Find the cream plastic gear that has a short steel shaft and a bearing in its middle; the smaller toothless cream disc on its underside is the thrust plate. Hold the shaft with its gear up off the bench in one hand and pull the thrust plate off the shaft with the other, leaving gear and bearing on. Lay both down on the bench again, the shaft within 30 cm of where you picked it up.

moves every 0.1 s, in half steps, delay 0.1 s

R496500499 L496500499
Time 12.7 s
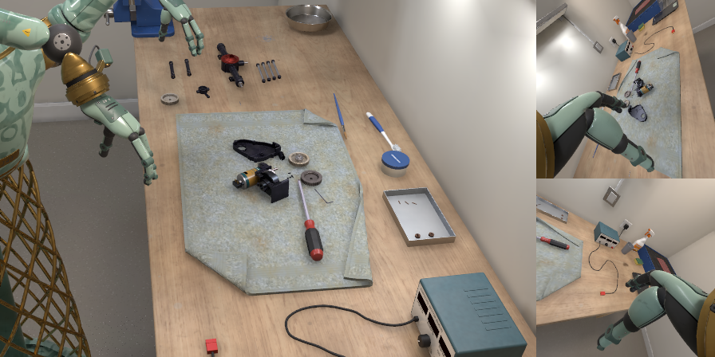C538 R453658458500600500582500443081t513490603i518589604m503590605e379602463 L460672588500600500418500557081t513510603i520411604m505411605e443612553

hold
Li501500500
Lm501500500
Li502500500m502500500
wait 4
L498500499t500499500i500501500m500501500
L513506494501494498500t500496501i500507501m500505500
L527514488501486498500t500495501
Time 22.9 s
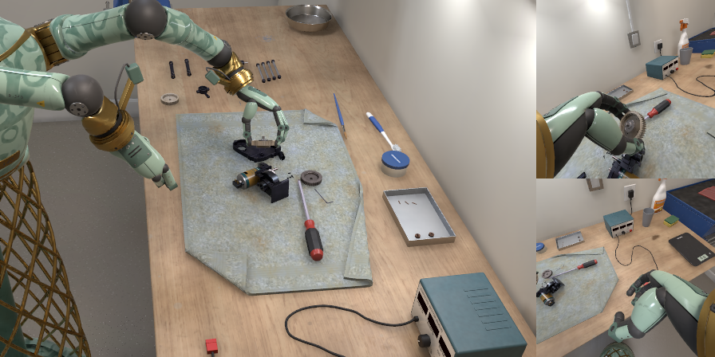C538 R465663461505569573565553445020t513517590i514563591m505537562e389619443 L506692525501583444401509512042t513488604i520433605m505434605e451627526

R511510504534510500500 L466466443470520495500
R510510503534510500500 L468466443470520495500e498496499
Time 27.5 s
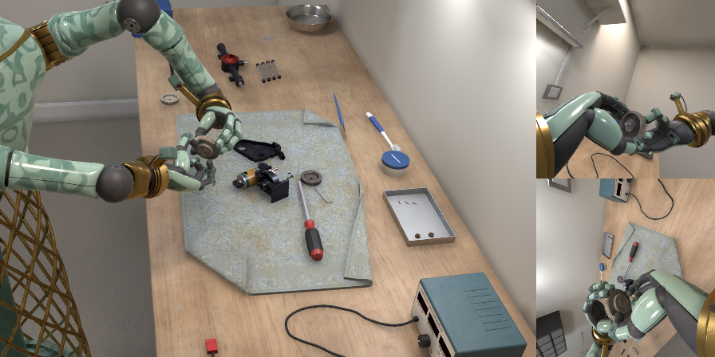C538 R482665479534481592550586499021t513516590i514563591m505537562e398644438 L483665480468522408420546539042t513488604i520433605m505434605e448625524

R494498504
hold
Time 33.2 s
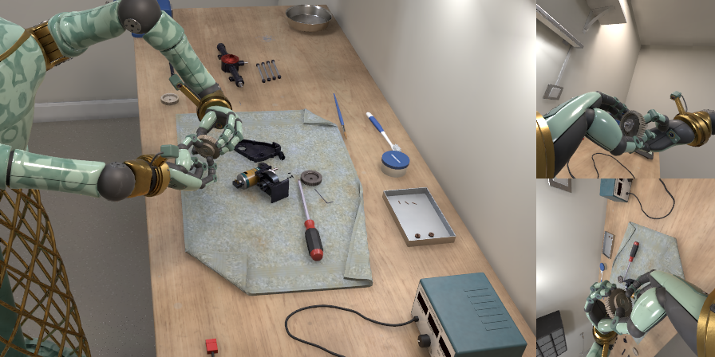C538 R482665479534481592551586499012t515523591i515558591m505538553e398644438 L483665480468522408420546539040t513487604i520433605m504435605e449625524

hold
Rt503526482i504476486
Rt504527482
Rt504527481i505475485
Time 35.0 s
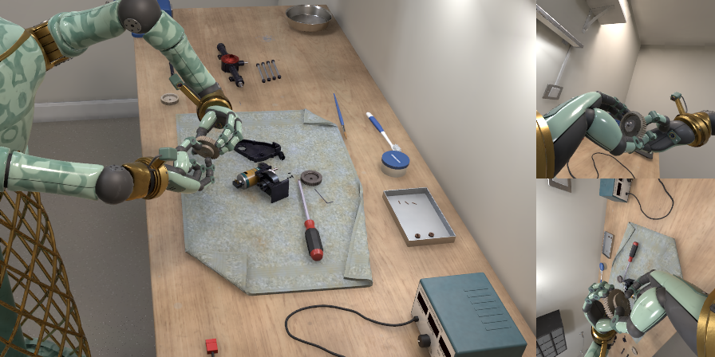C538 R481665478534481592551586500011t516524591i514558593m505538553e398644438 L483665481467523408421546540040t513487604i520433605m504435605e449625524

R490504484
Rt502525482i506475482 L496498505t503459483m501521492
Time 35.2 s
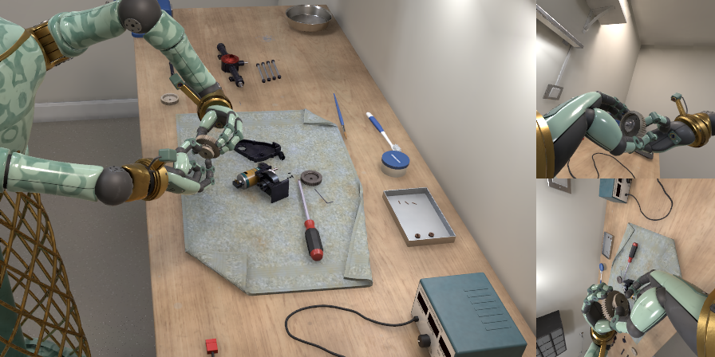C538 R481666477534481592551586499011t516524591i514558593m505538553e397644437 L484664482468522408421546539040t513487604i520433605m504435605e449624525

R492500498t501521486i505479486m500501499
Rt500517489i504482489m500501498
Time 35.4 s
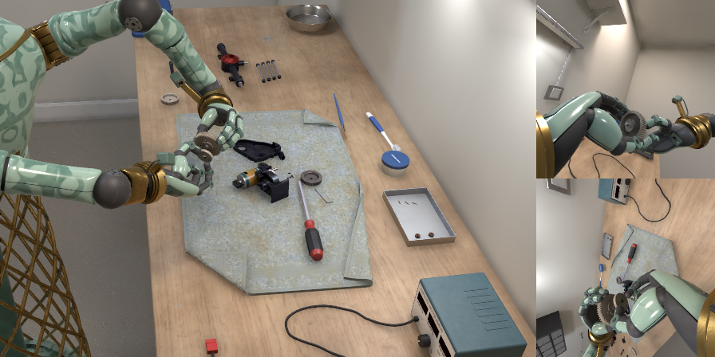C538 R481666476534481592550586499011t516524591i514558593m505538553e397644437 L484664482468522408420546539040t513487604i520433605m505435605e449625525

Rt499513492i503486492 L497498501
Rt499512493i502487492m500499500
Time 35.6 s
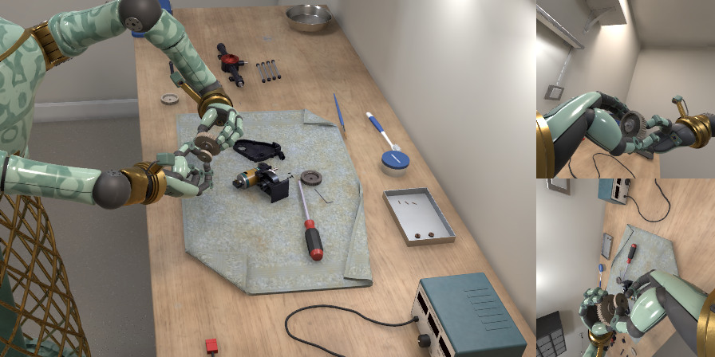C538 R481666476534481592550586499012t515524591i515558593m505539551e397644437 L484664482468522408420546539040t511487604i520434605m506435605e449625525

hold
hold
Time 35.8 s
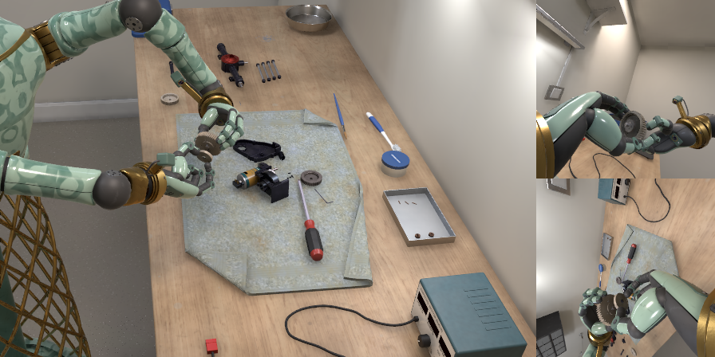C538 R481666476534481592550586499011t514524590i514558593m505538551e397644437 L484664482468522408420546539040t511487604i520434605m506435605e449625525

R489500494t501511495i502488494m500500501 L496498505t506461485i497521495m499520494
R487502488t501509496i502490495 L499496510t506464488i497519496m499518495
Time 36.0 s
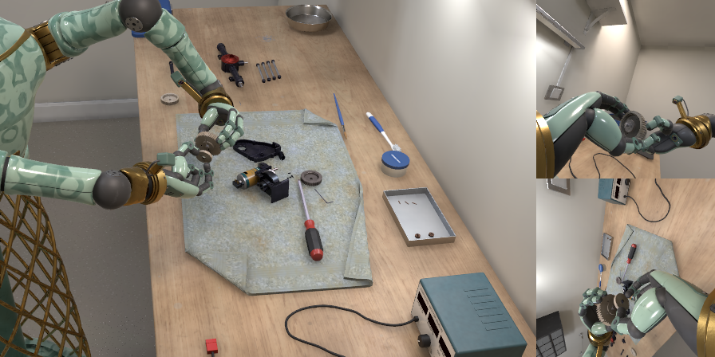C538 R481666476534481592550586499011t514524590i514558592m505538552e397644437 L484664482468522408420546539040t511487604i520434605m506435605e449625525

Rt501508497i502491496 L498498508t506467490i497518497m499516496
Rt501507497i502492496 Lt505469491i497517497
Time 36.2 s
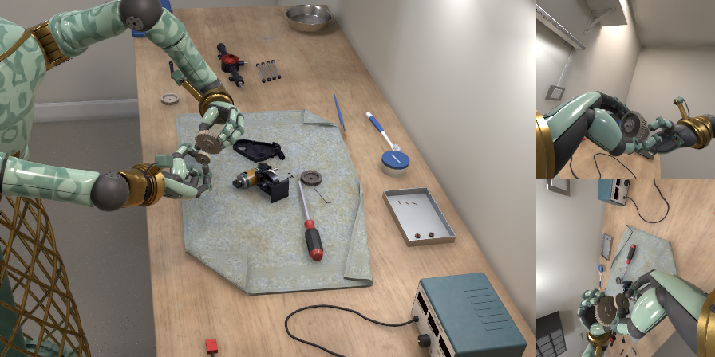C538 R480667474534481592550586499012t514524590i514558592m505538552e396645436 L484664484468522408420546539041t512487604i520433605m506435606e449624526

Ri501493497 L496500501t504471492i498516497m500515496
Rt501506498i501494497 Lt503472492m500514496
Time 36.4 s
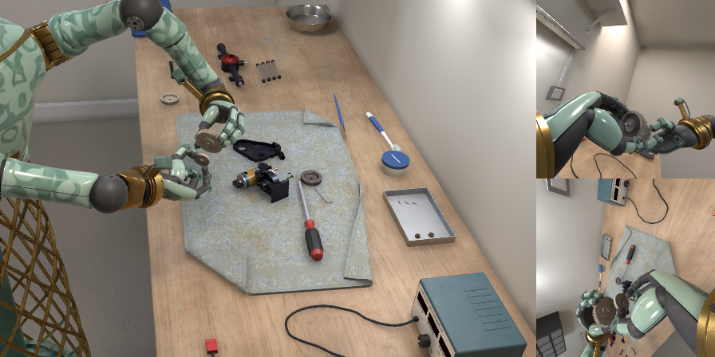C538 R480667474534481592550586499012t514523590i515558592m505538552e397645436 L484664484468522408420546539041t514487604i519433605m505435606e449624526

R494500500498500499500 L496500501501500498500t502473493i499515497
R492506498492496498500t500505498 L497504503505500497500t501473493m500513496
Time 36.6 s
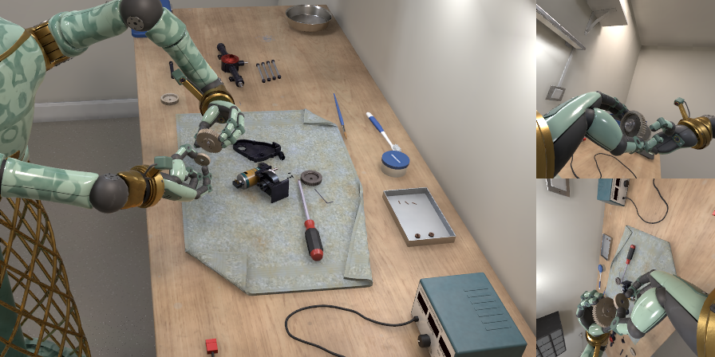C538 R480667474534481592550586499012t514523590i514558592m505538552e397645436 L484664484468522408420546539041t514487604i519433605m506435606e449625526

R490512497487494494500 L499510508510502495500t501474493
R491518495482490490500 L500518513515504492500t501474494i498514498
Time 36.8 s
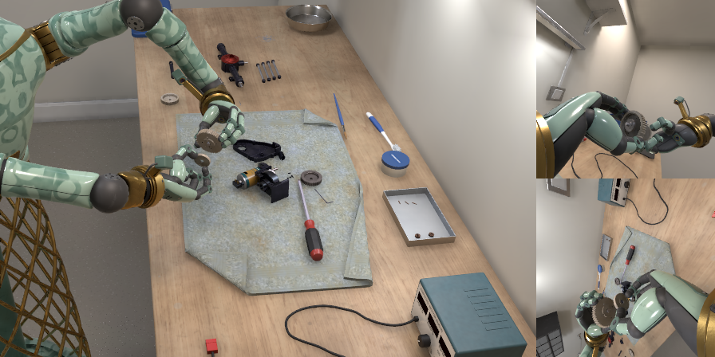C538 R480667474533483593551586498012t514523590i514558592m505538552e397645436 L484665484468524408421546540041t514488604i519433605m506435606e449625526

R492522493475486488500t500505499i500495498 L501522515518504489500
R490526493471486486500 L503524516521504488500
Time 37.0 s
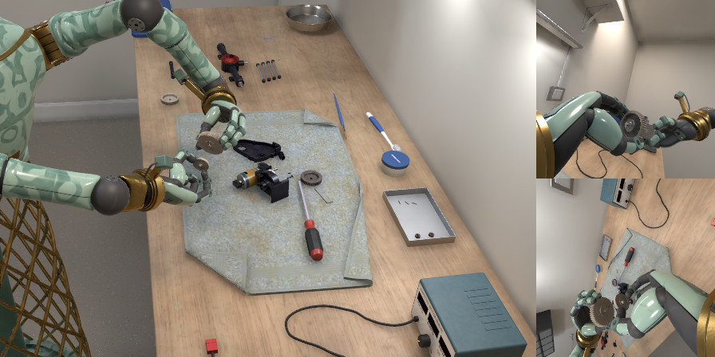C538 R480670473528490596555583492012t514523590i514558592m505538552e398646438 L485667486467532411423546545041t514488604i519433605m506435605e450626526

R490526493471486486500i501495498 L503526518523504488500
R490526493471484486500 L503526518523504488500
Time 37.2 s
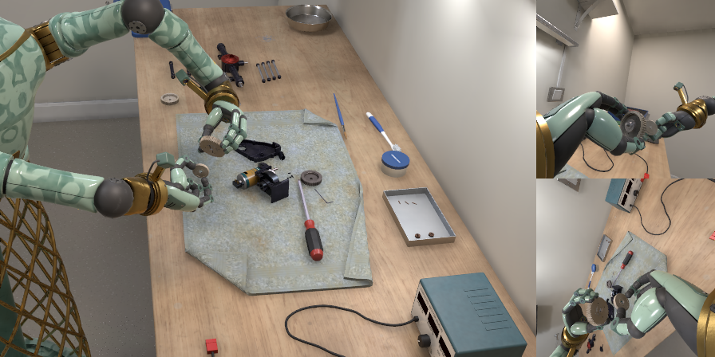C538 R479673472522500598560579487012t514523590i514558592m505538552e399647439 L486671488468540414426546550041t514488604i519433605m506435605e450626525

R488526492469484486500 L503526518523504488500
R487526494469484486500 L503528518523504488500
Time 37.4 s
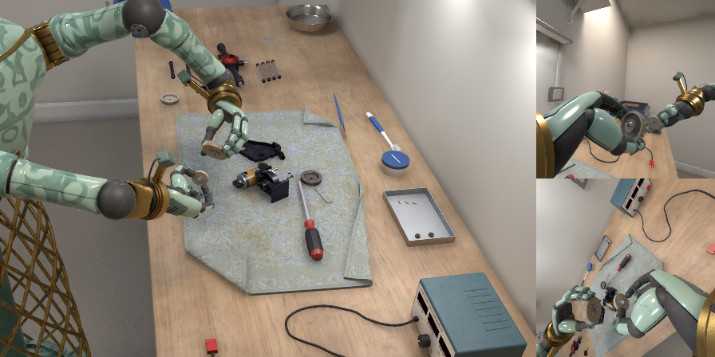C538 R479677471516510598565574482012t514523590i514558592m505538552e400648441 L487674490468549419429545555041t514488604i519433605m506435605e450627525

R487526494469484486500 L503528518523504488500t500474494i499513498m500512497
R487526496471484486500 L503526518523504488500
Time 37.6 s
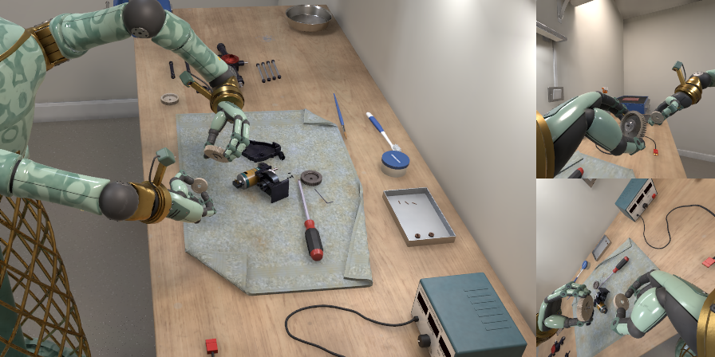C538 R479679470512518598569569478012t514523590i514558592m505538552e401649442 L487677492469555423431543558041t514488604i519433605m506435605e450628525

R485526495471484486500 L503526518523504488500
R485526495469486486500 L501528517523504488500
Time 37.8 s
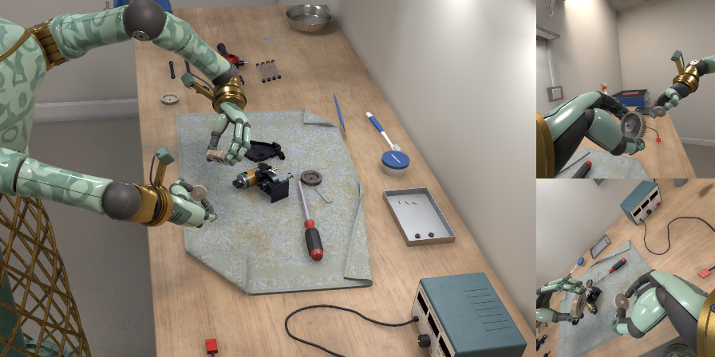C538 R479683469506531595575561475012t514523590i514558592m505538552e402650445 L489681495471565430435540564041t513488604i519433605m505435606e451629524

R485526495469486486500 L501528515523504488500
R485526495471484486500 L503526516523504488500
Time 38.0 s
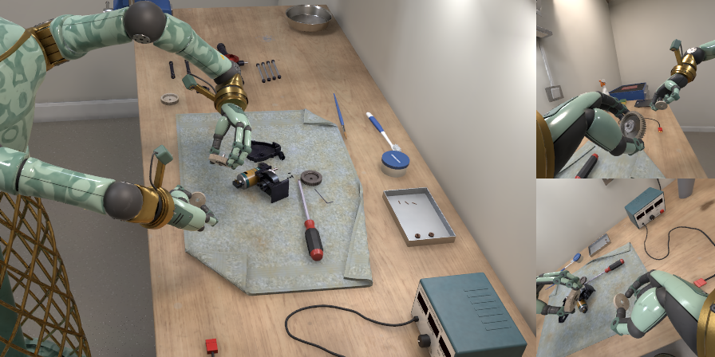C538 R478687468503542591579554472012t514523590i514558592m505538552e402649444 L489684497473572436437537568041t512488604i519433605m505435606e451630523

R485526495469484486500 L503526518523504488500
R485526495469484486500 L503528518523504488500
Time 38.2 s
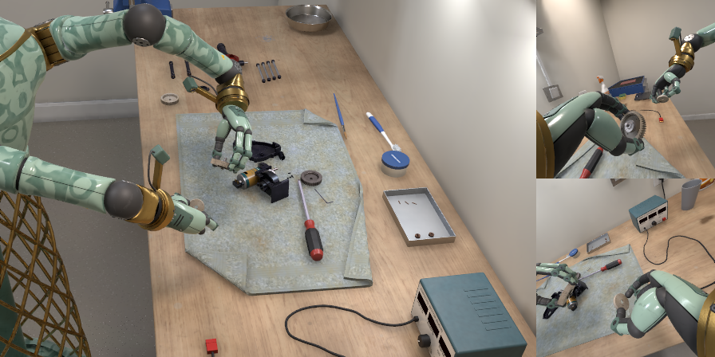C538 R477690467500552585584547472012t514523590i514558592m505538552e402648444 L490687499475578443440534572041t512488604i519433605m505435606e451631522

R485526495471484486500 L501528517521504488500
R487528496471484486500 L501528517523504488500
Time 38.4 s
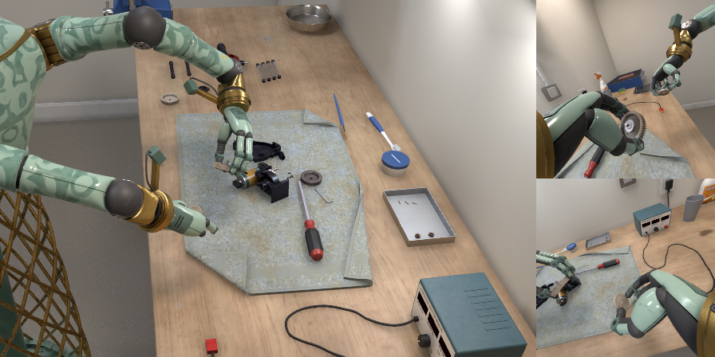C538 R477694466498562578588539472012t514523590i514558592m505538552e401648443 L491691501478584450443530576041t512488604i519433605m505435606e451632521

R487526496469486486500 L503528516523504488500
R487526496469486486500 L503528516523504488500
